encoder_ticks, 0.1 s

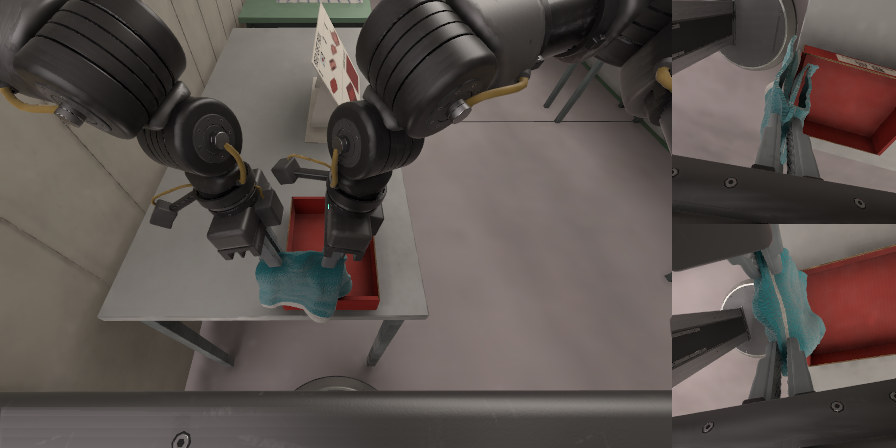R joints 108 8 -91 128 -65 13 125, 334 9 1055, -11 23 -97, 99 0 -11, 8. L joints 108 25 -89 139 -68 16 120, 334 93 1058, -10 -23 -97, 99 0 -10, 8. Torso joints 756. Base. Head 0 55. Camera 122 0 1441, 57 0 -82, 0 -100 0
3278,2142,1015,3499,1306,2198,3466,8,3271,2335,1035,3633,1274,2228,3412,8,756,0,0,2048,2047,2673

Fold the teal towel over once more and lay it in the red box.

3283,2145,1015,3497,1306,2206,3464,6,3278,2333,1037,3631,1272,2238,3415,4,755,0,0,2048,2047,2673
